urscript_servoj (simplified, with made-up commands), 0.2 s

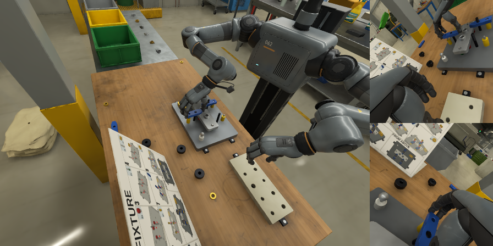R joints 58 56 -65 128 37 -94 95, 534 -89 88, 1 1 -100, 97 -25 1, 75, tips 17 0 124, 28 91 125, 6 92 125, -16 86 121. L joints 28 83 -21 123 98 -60 -14, 521 238 134, 1 0 -100, -57 82 -1, 40, tips 17 -18 124, 26 -75 125, 6 -75 124, -15 -75 121. Torso joints 605. Base. Camera 928 263 626, -45 -46 -76, -77 63 7
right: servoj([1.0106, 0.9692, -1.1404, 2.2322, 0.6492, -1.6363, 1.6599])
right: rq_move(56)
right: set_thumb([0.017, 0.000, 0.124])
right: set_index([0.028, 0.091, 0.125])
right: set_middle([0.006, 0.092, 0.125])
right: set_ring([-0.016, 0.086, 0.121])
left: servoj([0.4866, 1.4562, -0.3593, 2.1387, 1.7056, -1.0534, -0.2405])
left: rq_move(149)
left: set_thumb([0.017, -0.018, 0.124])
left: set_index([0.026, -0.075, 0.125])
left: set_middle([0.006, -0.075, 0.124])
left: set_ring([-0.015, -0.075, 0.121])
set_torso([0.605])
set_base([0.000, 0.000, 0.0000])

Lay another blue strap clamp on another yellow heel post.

right: servoj([1.0009, 0.9697, -1.1480, 2.2322, 0.6352, -1.6288, 1.6630])
right: rq_move(97)
right: set_thumb([0.019, 0.021, 0.124])
right: set_index([0.027, 0.079, 0.125])
right: set_middle([0.006, 0.085, 0.124])
left: servoj([0.4856, 1.4573, -0.3583, 2.1399, 1.7059, -1.0527, -0.2402])
set_base([0.000, 0.000, 0.0003])
